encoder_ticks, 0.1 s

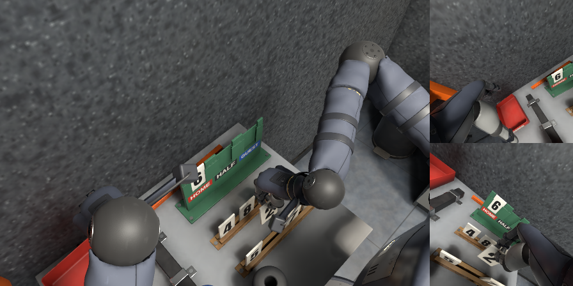R joints 105 10 -93 126 -110 100 -63, 380 29 179, 0 -2 -100, 100 -5 0, 0, tips 16 38 123, 23 53 126, 6 52 125, -10 40 63, -21 39 56. L joints 115 67 -72 110 88 -99 42, 470 317 389, 0 0 -100, -100 0 0, 96, tips 15 12 123, 21 -106 124, 4 -106 125, -13 -107 122, -28 -104 102. Torso joints 634. Camera 192 347 927, 44 -38 -81, -70 -71 -5
3242,2164,992,3487,794,3183,1332,0,16,38,123,23,53,126,6,52,125,-10,40,63,-21,39,56,3361,2809,1231,3295,3052,927,2524,96,15,12,123,21,-106,124,4,-106,125,-13,-107,122,-28,-104,102,634

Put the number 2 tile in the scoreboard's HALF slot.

3269,2207,1014,3422,814,3161,1222,0,17,52,118,21,44,122,5,44,121,-10,40,60,-21,39,54,3361,2809,1231,3295,3052,927,2524,96,15,12,123,21,-106,124,4,-106,125,-13,-107,122,-28,-104,102,634
